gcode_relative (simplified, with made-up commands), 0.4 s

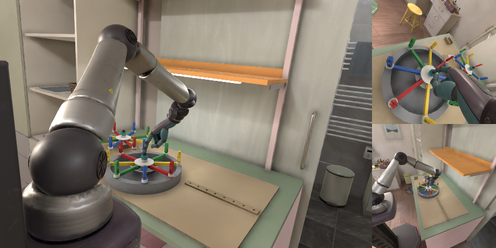R 582 159 122, 6 -13 -99, -26 95 -15, 0, tips 33 78 94, 29 116 119, 6 40 64, -10 37 59, -22 38 54. Base. Camera -179 -339 483, 86 45 -26, 48 -87 8

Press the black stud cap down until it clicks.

G91 G1 X-0.3 Y0.1 Z-0.3
M100 (index) 0.2 -4.8 1.7
